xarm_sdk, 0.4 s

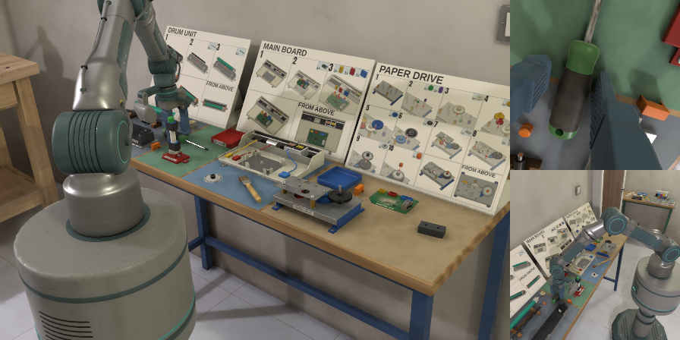R 655 172 17, 0 0 -100, -92 39 0, 44. Base. Camera -819 -651 741, 83 31 -46, 32 -94 -6
arm.set_servo_cartesian([654.7, 172.1, 17.2, -179.8, 0.1, -112.7])
arm.set_gripper_position(414)
base.move(0.0, 0.0, 0.0)

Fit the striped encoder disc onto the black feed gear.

arm.set_servo_cartesian([654.8, 170.1, 17.3, -179.7, 0.2, -112.7])
